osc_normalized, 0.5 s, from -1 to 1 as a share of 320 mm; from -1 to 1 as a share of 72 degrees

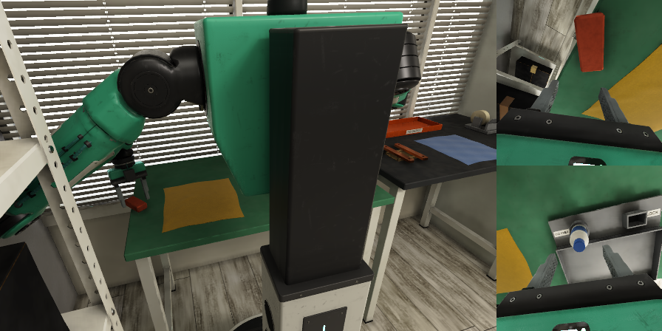R 519 -177 192, -1 0 -100, 0 -100 0, 77. L 392 405 64, -21 -8 -97, 37 -93 0, 68. Base. Camera -478 202 580, 87 -20 -45, -24 -97 -3

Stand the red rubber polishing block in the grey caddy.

[0.000, 0.000, 0.000, 0.000, 0.000, 0.000, -0.40, 0.122, 0.066, -0.013, -0.102, 0.228, 0.048, -0.24, 0.000, 0.000, 0.000]
